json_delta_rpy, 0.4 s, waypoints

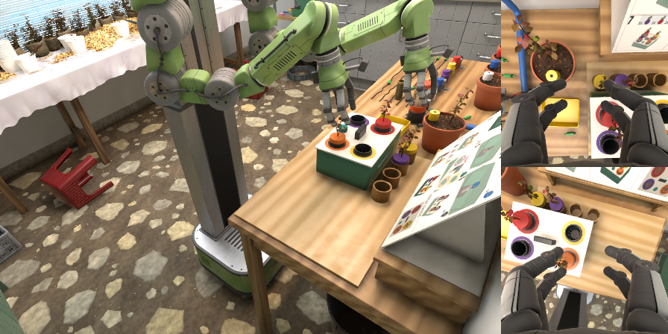R 486 18 260, 29 8 -95, 26 -97 0, 61, tips 19 -39 146, 18 39 147, -18 39 146, -18 -39 147. L 617 285 222, 31 -1 -95, -6 -100 0, 55, tips 19 36 147, 18 -35 146, -18 -36 146, -18 35 146. Base. Camera 803 -691 707, -55 55 -63, 77 63 -11

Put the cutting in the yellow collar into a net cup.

{"right": {"position": {"x": 34.5, "y": -116.7, "z": -2.4}, "rotation": {"roll": 1.0, "pitch": -3.5, "yaw": -10.0}, "thumb": {"thumb_x": 0.0, "thumb_y": -0.1, "thumb_z": 0.0}, "index": {"index_x": 0.0, "index_y": -0.1, "index_z": 0.0}, "middle": {"middle_x": 0.0, "middle_y": 0.4, "middle_z": 0.0}, "ring": {"ring_x": 0.0, "ring_y": 0.4, "ring_z": 0.1}}, "left": {"position": {"x": 26.5, "y": -58.4, "z": -71.2}, "rotation": {"roll": 0.1, "pitch": 5.8, "yaw": -11.6}, "thumb": {"thumb_x": 0.0, "thumb_y": 0.0, "thumb_z": 0.1}, "index": {"index_x": 0.0, "index_y": -0.6, "index_z": 0.0}, "middle": {"middle_x": 0.0, "middle_y": -0.3, "middle_z": -0.4}, "ring": {"ring_x": 0.0, "ring_y": 0.6, "ring_z": 0.0}}, "base": {"forward": 0.1, "left": 0.0, "turn_left": 0.0}}
